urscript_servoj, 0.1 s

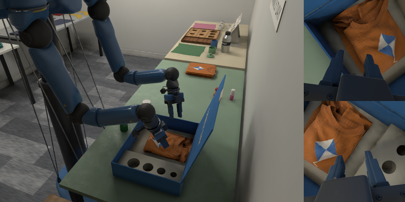R joints -5 12 97 18 -93 -35, 553 -105 140, 23 33 -92, 70 -71 -8, 40. L joints -6 12 97 17 -93 -33, 551 103 140, 23 -32 -92, -68 -73 8, 41. Torso joints 741. Base. Camera 791 -850 881, -31 78 -55, 93 36 -1
servoj([-0.0882, 0.2055, 1.6921, 0.3116, -1.6176, -0.6137]) # right
rq_move(145) # right
servoj([-0.0979, 0.2016, 1.7009, 0.2993, -1.6219, -0.5781]) # left
rq_move(145) # left
set_torso([0.741])
set_base([0.000, 0.000, 0.0000])

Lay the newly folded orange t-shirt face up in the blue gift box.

servoj([-0.0888, 0.1952, 1.6777, 0.3144, -1.5597, -0.4868]) # right
servoj([-0.1002, 0.1902, 1.6911, 0.2978, -1.5700, -0.4485]) # left
set_base([0.000, 0.000, -0.0001])
